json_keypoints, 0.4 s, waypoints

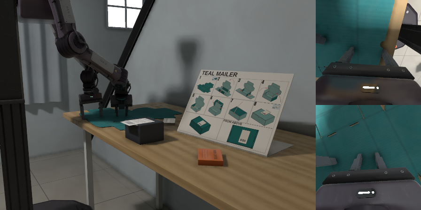R 417 -28 18, 20 53 -83, 94 -35 1, 40. L 265 8 15, 5 0 -100, -100 1 -5, 85. Base. Camera -145 -1470 329, 47 87 -17, 88 -48 0
{"right": {"points": [392.8, -90.9, 117.3, 388.8, -17.4, 17.9, 444.7, -38.0, 18.3]}, "left": {"points": [259.0, 7.7, 134.6, 212.6, 8.3, 12.0, 317.6, 7.5, 17.4]}, "base": [0.0, 0.0, 0.000]}

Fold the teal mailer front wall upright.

{"right": {"points": [387.6, -89.7, 103.6, 382.5, -18.2, 2.8, 438.5, -38.9, 3.0]}, "left": {"points": [252.6, 8.3, 147.7, 221.4, 8.1, 20.5, 324.7, 7.8, 38.4]}, "base": [0.1, 0.1, 0.000]}
